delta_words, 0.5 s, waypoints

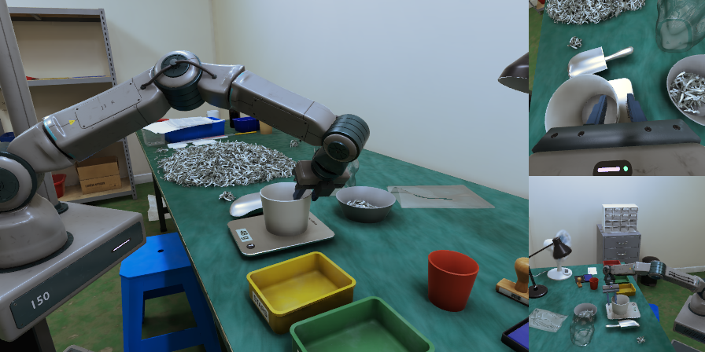R 88 304 731, -26 75 61, 96 11 27, 36. Camera 389, -1 32 95, 100 4 0

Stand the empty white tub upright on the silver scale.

R right 7 up 78 near 18 tipaway 0 open 40
